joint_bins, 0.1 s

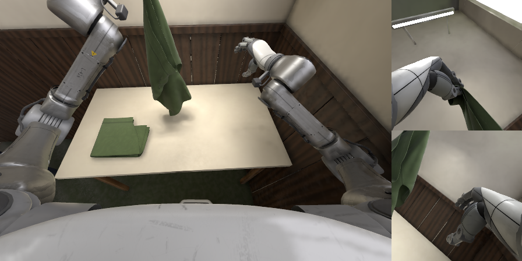R joints 29 45 -28 129 11 -57 45, 664 -181 434, 61 21 -76, 72 26 65, 81, tips 11 3 133, 25 99 135, 6 99 135, -11 99 132. L joints 47 44 -23 118 2 -41 54, 720 165 679, 87 -35 -35, -32 13 -94, 0, tips 17 -41 135, 25 -53 135, 9 -55 137, -11 -52 132. Torso joints 857. Base. Camera 126 0 762, 54 0 -84, 1 -100 0

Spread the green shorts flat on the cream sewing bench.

128 127 128 128 128 128 128 187 129 131 128 128 126 128 128 126 128 128 127 128 128 128 128 128 128 128 128 0 128 128 128 128 128 128 128 128 128 128 128 128 128 128 128 128
